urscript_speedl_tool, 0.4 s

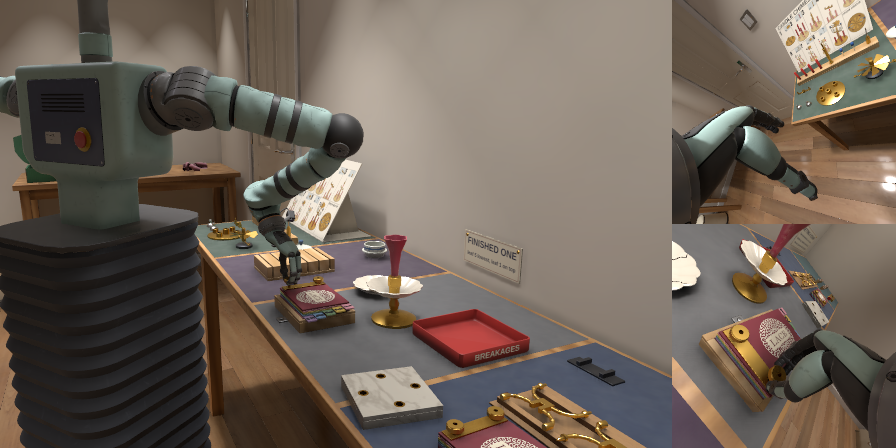R -108 414 1208, 1 100 1, 57 0 -82, 18, tips 12 21 104, 18 53 105, 3 51 105. L -681 183 1727, 0 100 -1, -49 0 -87, 81, tips 13 10 103, 18 -89 104, 3 -90 105. Base. Camera 1289, 0 23 97, 100 0 0

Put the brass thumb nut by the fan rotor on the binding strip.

speedl(in_tool([-0.001, -0.001, 0.013, 0.00, 0.00, 0.00]), a=5) # right
rq_move(245) # right
set_thumb([0.000, 0.000, 0.000]) # right
set_index([0.000, 0.000, 0.000]) # right
set_middle([0.000, 0.000, 0.000]) # right
speedl(in_tool([0.000, 0.000, 0.000, 0.00, 0.00, 0.00]), a=5) # left
rq_move(0) # left
set_thumb([0.000, 0.000, 0.000]) # left
set_index([0.000, 0.000, 0.000]) # left
set_middle([0.000, 0.000, 0.000]) # left
set_base([0.000, 0.000, 0.000])
